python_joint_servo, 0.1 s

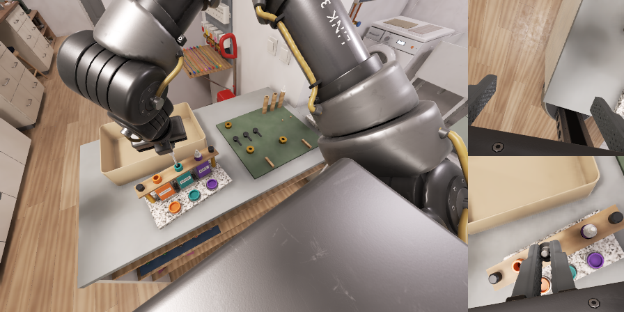R joints 128 0 -112 124 -70 -1 42, 473 -63 244, 45 -9 -89, -21 -98 -1, 11. L joints 132 39 -131 100 -72 29 144, 523 357 268, 0 0 -100, 0 -100 0, 110. Torso joints 796. Base. Head -34 53. Camera 112 -41 604, 50 -34 -80, -56 -83 0
right.servo_j([2.229, 0.003, -1.962, 2.164, -1.218, -0.013, 0.740])
right.gripper.move(0.011)
left.servo_j([2.300, 0.678, -2.293, 1.754, -1.258, 0.498, 2.522])
left.gripper.move(0.110)
torso.move(0.796)
base.move(0.000, 0.000, 0.000)
head.move(-0.596, 0.922)

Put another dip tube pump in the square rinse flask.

right.servo_j([2.207, -0.006, -1.974, 2.164, -1.217, -0.038, 0.749])
right.gripper.move(0.000)
left.servo_j([2.299, 0.678, -2.293, 1.753, -1.258, 0.498, 2.521])
